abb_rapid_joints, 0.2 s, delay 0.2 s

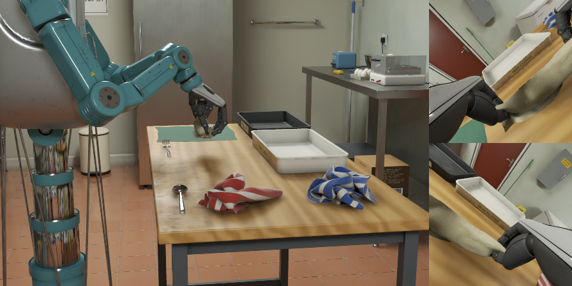R joints 26 17 -38 107 7 -89 46, 463 -115 107, -6 5 -100, 100 -7 -7, 0, tips 15 41 122, 22 56 125, 5 57 124. L joints 24 19 -37 109 8 -83 41, 463 111 108, -1 -7 -100, -100 3 0, 0, tips 14 -36 125, 17 -50 125, 4 -48 126. Torso joints 459. Base. Camera 256 -1810 437, 13 97 -21, 99 -13 -1
T_ROB_R: MoveAbsJ [26.0,17.2,-38.3,106.9,7.4,-88.6,45.6], vmax, fine, tool0;
T_ROB_R: g_MoveTo 0.5;
T_ROB_R: Set_thumb [15.4,41.3,122.3];
T_ROB_R: Set_index [21.5,56.4,124.7];
T_ROB_R: Set_middle [4.5,57.2,124.3];
T_ROB_L: MoveAbsJ [23.6,18.5,-37.4,108.8,8.2,-82.6,41.0], vmax, fine, tool0;
T_ROB_L: g_MoveTo 0.0;
T_ROB_L: Set_thumb [14.3,-35.7,125.2];
T_ROB_L: Set_index [17.0,-50.1,125.3];
T_ROB_L: Set_middle [4.4,-47.6,126.0];
Set_torso [458.6];
Set_base [0.0,0.0,0.0];

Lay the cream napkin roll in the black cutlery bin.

T_ROB_R: MoveAbsJ [26.0,17.2,-38.3,106.9,7.5,-88.6,45.6], vmax, fine, tool0;
T_ROB_R: g_MoveTo 0.0;
T_ROB_R: Set_thumb [16.4,52.6,118.1];
T_ROB_R: Set_index [20.6,46.2,120.7];
T_ROB_R: Set_middle [4.7,52.8,122.4];
T_ROB_L: MoveAbsJ [23.6,18.5,-37.4,108.9,8.2,-82.7,41.0], vmax, fine, tool0;
T_ROB_L: Set_thumb [17.2,-57.3,117.3];
T_ROB_L: Set_index [19.1,-35.7,119.8];
T_ROB_L: Set_middle [4.6,-39.8,121.3];
Set_base [1.8,7.0,0.0];
